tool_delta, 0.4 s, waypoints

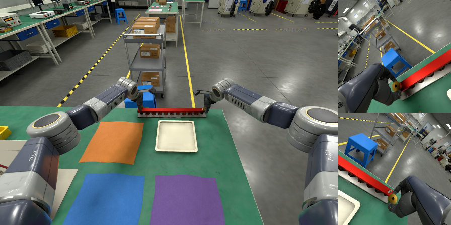R 204 538 605, 0 100 0, 2 0 100, 13, tips 15 27 125, 16 66 125, 7 45 62, -10 43 56, -22 42 51. L -161 547 631, 0 100 0, 1 0 -100, 12, tips 15 -28 124, 15 -66 125, 6 -45 63, -10 -43 56, -22 -42 51. Base. Head 0 43. Camera 610, 0 68 73, 100 0 0

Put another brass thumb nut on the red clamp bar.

R500500500500500499487t501510498i500491498m500499501r500500500l501499501 L500500504500500519488t501487497i502511498r500500500l501501500 B500500500 E501500
